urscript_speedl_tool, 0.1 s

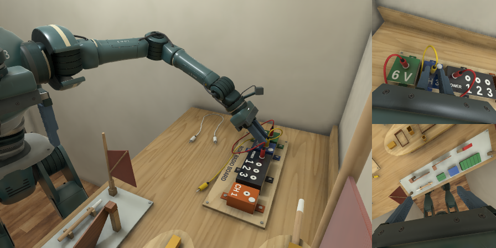R -262 224 304, 0 100 0, -68 0 -74, 110. L 246 443 681, 64 69 -34, -46 -1 -89, 22. Base. Camera 516, 0 49 87, 100 1 0

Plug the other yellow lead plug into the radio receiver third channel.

speedl(in_tool([0.000, 0.000, 0.000, 0.00, 0.00, 0.00]), a=5) # right
rq_move(0) # right
speedl(in_tool([-0.021, 0.085, -0.117, -0.15, -0.31, -0.48]), a=5) # left
rq_move(205) # left
set_base([0.000, 0.000, 0.00])
